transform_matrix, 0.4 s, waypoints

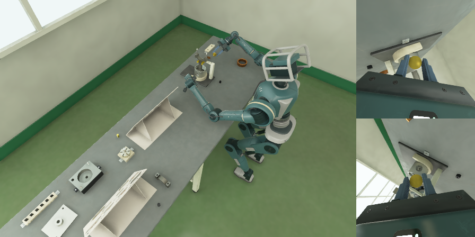R 628 -257 158, 38 69 -61, -76 -15 -64, 33. L 662 45 85, 36 -74 -56, 84 -1 55, 33. Base. Camera -46 1217 1409, 35 -47 -81, -82 -58 -1
right matrix: 0.536 -0.755 0.377 0.628 -0.704 -0.154 0.693 -0.257 -0.466 -0.637 -0.615 0.158; gripper: 0.033
left matrix: 0.412 0.837 0.361 0.662 0.668 -0.008 -0.744 0.045 -0.620 0.548 -0.562 0.085; gripper: 0.033
base: 0.000 0.000 0.000

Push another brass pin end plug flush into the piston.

right matrix: 0.388 -0.835 0.390 0.654 -0.688 0.019 0.725 -0.191 -0.613 -0.550 -0.567 0.084; gripper: 0.025
left matrix: 0.414 0.835 0.362 0.662 0.668 -0.009 -0.744 0.045 -0.618 0.550 -0.562 0.086; gripper: 0.025
